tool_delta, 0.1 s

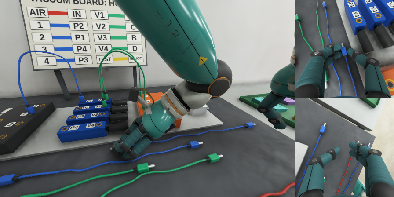R 310 158 165, 41 91 6, 60 -22 -77, 22, tips 0 -20 145, 12 19 146, -12 19 147. L -62 223 179, -72 69 -2, 9 12 99, 13, tips 0 16 145, 12 -15 147, -12 -15 146. Base. Head 0 29. Camera 246, 0 48 88, 100 0 0

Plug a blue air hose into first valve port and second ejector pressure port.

R500500500500500500501t500500500i500500500m500501500 L498499501500500500492t500495500i500505500m500504500 B500500500
